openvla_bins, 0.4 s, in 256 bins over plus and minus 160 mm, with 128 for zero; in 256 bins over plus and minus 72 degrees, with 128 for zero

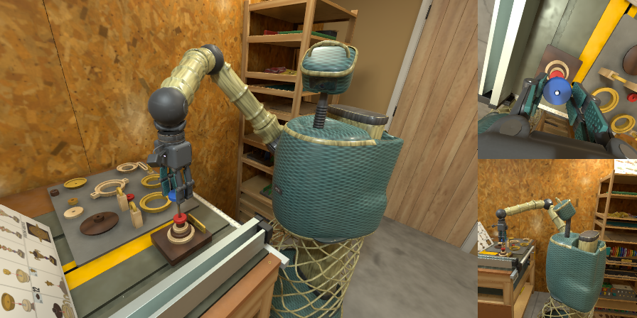R -170 88 593, -4 90 43, -81 -28 52, 47. Base. Camera 1401, 4 -91 -41

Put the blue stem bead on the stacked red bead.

127 163 144 128 128 128 85 128 128 128
